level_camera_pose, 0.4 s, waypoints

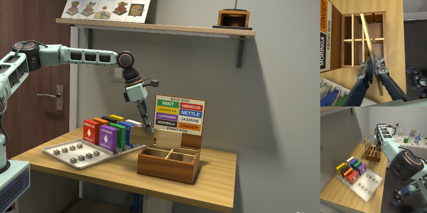R -16 319 1076, 38 92 -1, -5 0 -100, 6. Base. Camera 503, 2 21 98, 100 -8 0
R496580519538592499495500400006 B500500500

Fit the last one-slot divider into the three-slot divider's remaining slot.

R510585517537592490473500404000
